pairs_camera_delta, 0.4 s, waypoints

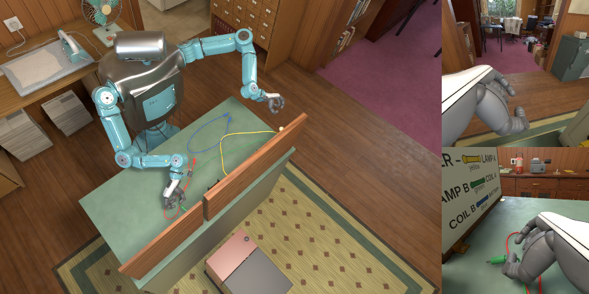R -205 282 1302, 35 86 38, -82 48 -32, 11, tips 18 28 106, 18 65 107, 7 43 70. L 316 -192 1455, 48 79 39, -68 61 -39, 14, tips 17 -26 107, 17 -68 108, 6 -43 75. Base. Camera 1294, 4 -51 -86

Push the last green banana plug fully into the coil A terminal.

R: position x=+20 y=+5 z=-3 rotation rx=+8.2 ry=-19.5 rz=-17.7 grip=+5 thumb thumb_x=+0 thumb_y=-3 thumb_z=+1 index index_x=-1 index_y=+3 index_z=+0 middle middle_x=+0 middle_y=+0 middle_z=+4 | L: position x=+0 y=+0 z=+0 grip=+1 thumb thumb_x=+0 thumb_y=+0 thumb_z=+0 index index_x=+0 index_y=+0 index_z=+0 middle middle_x=+0 middle_y=+0 middle_z=-1 | base forward=+0 left=+0 turn_left=+0.0
